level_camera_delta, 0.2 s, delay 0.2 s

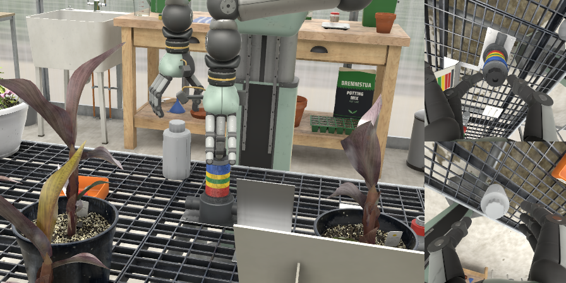R -78 394 1322, 1 100 1, -92 1 -39, 86, tips 0 -52 145, 23 51 147, 0 51 147, -23 51 147. L 30 415 1092, 0 100 0, -2 0 100, 42, tips 0 30 145, 23 -103 129, 0 -29 147, -23 -103 129. Base. Camera 1337, 1 34 94, 100 -4 0

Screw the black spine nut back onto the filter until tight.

R500500500500500500501t500500500i500500500m500500500r500499500 L501500501500500500494t500496500i500500500m500504500r500500500 B500500500
